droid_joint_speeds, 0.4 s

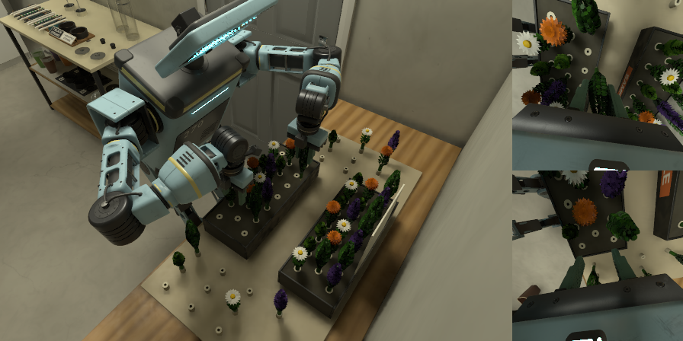R joints 118 45 -78 123 -79 101 -12, 397 -180 219, -1 0 -100, 100 1 -1, 51. L joints 121 22 -83 96 98 -99 -15, 481 67 229, 0 1 -100, 100 0 0, 32. Torso joints 429. Base. Camera 827 -622 1014, -41 52 -75, 79 61 -1

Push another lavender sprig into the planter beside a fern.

[0.04, -0.07, -0.09, -0.80, -0.16, 0.05, -0.75, 0.46, 0.01, -0.44, 0.00, -0.10, 0.01, 0.04, 0.34, 0.73, 0.000, 0.000, 0.000, 0.000]
